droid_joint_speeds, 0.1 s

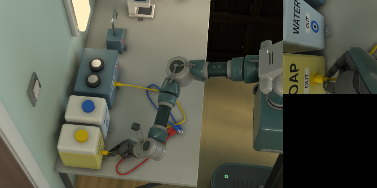R joints 76 6 -98 85 -149 88 36, 634 101 50, 87 32 -38, 0 -77 -64, 0, tips 13 38 124, 16 55 125, 7 44 67, -10 42 59, -22 40 54. Torso joints 631. Base. Camera 333 853 1736, 11 -52 -85, -99 -14 -4

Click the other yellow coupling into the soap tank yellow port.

[0.01, 0.04, 0.00, 0.15, 0.00, 0.09, 0.05, 1.00, -0.010, -0.100, 0.025, -0.015, 0.099, 0.024, 0.000, -0.009, 0.028, 0.000, 0.001, 0.020, 0.004, -0.005, 0.021, 0.000, 0.000, 0.000, 0.00]
